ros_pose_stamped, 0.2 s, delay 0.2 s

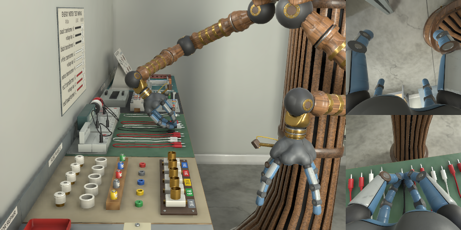R 487 -159 46, -68 10 -73, 61 63 -48, 5, tips 0 -10 178, 12 1 178, 3 15 179, -17 -4 179. L 158 598 51, 0 0 -100, 45 -89 0, 195, tips 0 110 179, 110 0 179, 0 -110 179, -110 0 179. Base. Camera 550 1700 576, -3 -97 -25, -100 3 3
right_pose: {position: {x: 0.4874, y: -0.1593, z: 0.0462}, orientation: {x: -0.417, y: -0.831, z: 0.116, w: 0.348}}
right_gripper: {position: 0.0051}
right_thumb: {thumb_x: 0.0000, thumb_y: -0.0098, thumb_z: 0.1778}
right_index: {index_x: 0.0117, index_y: 0.0007, index_z: 0.1780}
right_middle: {middle_x: 0.0027, middle_y: 0.0149, middle_z: 0.1792}
right_ring: {ring_x: -0.0172, ring_y: -0.0043, ring_z: 0.1790}
left_pose: {position: {x: 0.1578, y: 0.5977, z: 0.0509}, orientation: {x: 0.973, y: 0.231, z: 0.001, w: 0.001}}
left_gripper: {position: 0.1954}
left_thumb: {thumb_x: 0.0000, thumb_y: 0.1098, thumb_z: 0.1788}
left_index: {index_x: 0.1098, index_y: 0.0000, index_z: 0.1788}
left_middle: {middle_x: 0.0000, middle_y: -0.1098, middle_z: 0.1788}
left_ring: {ring_x: -0.1098, ring_y: 0.0000, ring_z: 0.1788}
base: {forward: 0.0000, left: 0.0000, turn_left: 0.000}

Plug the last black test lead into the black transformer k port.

right_pose: {position: {x: 0.4869, y: -0.1569, z: 0.0415}, orientation: {x: -0.414, y: -0.833, z: 0.117, w: 0.348}}
right_gripper: {position: 0.0000}
right_thumb: {thumb_x: 0.0000, thumb_y: -0.0078, thumb_z: 0.1769}
right_index: {index_x: 0.0075, index_y: -0.0003, index_z: 0.1760}
right_middle: {middle_x: -0.0003, middle_y: 0.0075, middle_z: 0.1758}
right_ring: {ring_x: -0.0109, ring_y: -0.0002, ring_z: 0.1759}
left_pose: {position: {x: 0.1577, y: 0.5975, z: 0.0510}, orientation: {x: 0.973, y: 0.231, z: 0.001, w: 0.001}}
base: {forward: 0.0000, left: -0.0001, turn_left: 0.000}
